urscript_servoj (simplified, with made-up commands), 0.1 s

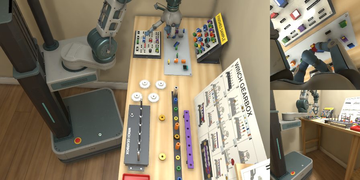R joints 32 -45 18 97 0 64 22, 583 -1 875, 1 0 -100, 99 -15 1, 84, tips 0 -126 136, 14 0 156, 0 -23 109, -14 0 156. Torso joints 477. Base. Camera 114 -912 1725, 17 57 -81, 96 -29 -1
servoj([0.5620, -0.7875, 0.3161, 1.6976, 0.0008, 1.1203, 0.3765])
rq_move(121)
set_thumb([0.000, -0.126, 0.136])
set_index([0.014, 0.000, 0.156])
set_middle([0.000, -0.023, 0.109])
set_ring([-0.014, 0.000, 0.156])
set_torso([0.477])
set_base([0.000, 0.000, 0.0000])

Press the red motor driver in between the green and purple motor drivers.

servoj([0.5815, -0.8131, 0.3037, 1.7162, -0.0026, 1.1270, 0.2201])
set_index([-0.001, 0.000, 0.148])
set_ring([0.001, 0.000, 0.148])
set_base([0.000, 0.000, 0.0001])
